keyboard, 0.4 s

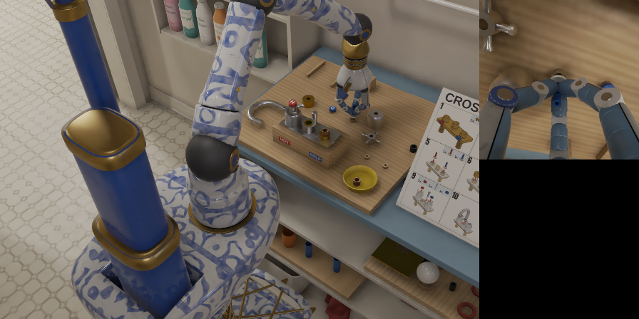R 210 993 1172, 1 100 0, -55 0 84, 4, tips 0 -11 146, 7 4 146, -9 6 146. Base. Camera 1799, -7 70 71, 99 10 0

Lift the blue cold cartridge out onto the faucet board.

> f12 x4
